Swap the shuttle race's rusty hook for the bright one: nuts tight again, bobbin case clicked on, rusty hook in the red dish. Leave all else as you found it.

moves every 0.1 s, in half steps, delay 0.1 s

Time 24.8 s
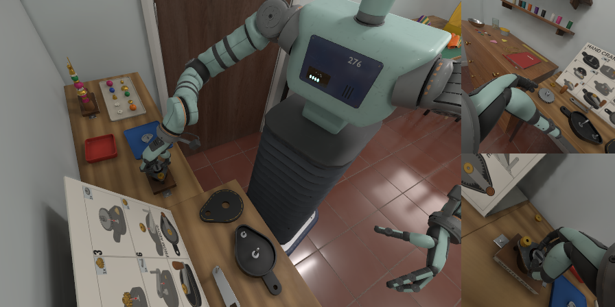C549 R457641351500600500414500450009t512524591i515556592m505537556e478609437 L586613285412545512504481598081t513510603i518411604m503411605e692562317

R497490505
R497486505m500501498
R497482505
R499482506
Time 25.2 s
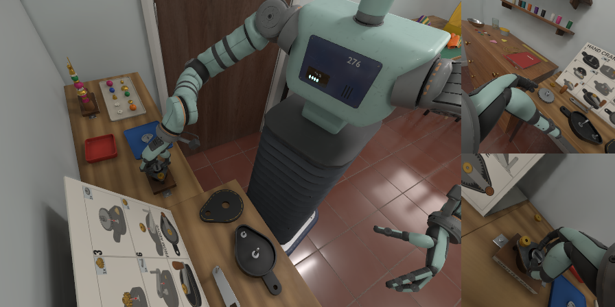C549 R456640351500600500413500450010t514524591i516556592m505537554e478609437 L586613285412545512504481598081t513510603i518411604m503411605e692562317

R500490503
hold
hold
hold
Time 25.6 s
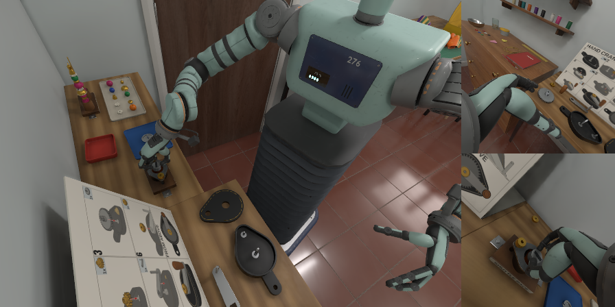C549 R456638352500600500413500450010t516524591i515556592m505538553e478609437 L586613286412545512504481598081t513510603i518411604m503411605e692562317

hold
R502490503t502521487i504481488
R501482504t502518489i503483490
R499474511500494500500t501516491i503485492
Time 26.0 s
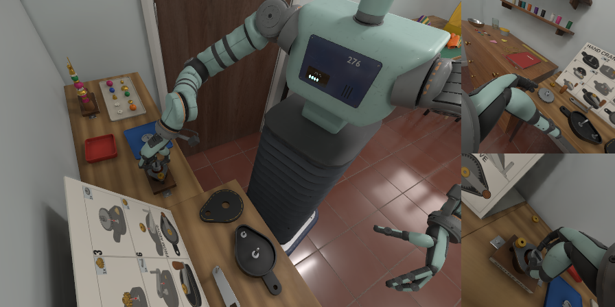C549 R456637352500600500413500450010t517524591i514556592m505538553e477608437 L586613286412545512504481598081t513510603i518411604m503411605e692562317

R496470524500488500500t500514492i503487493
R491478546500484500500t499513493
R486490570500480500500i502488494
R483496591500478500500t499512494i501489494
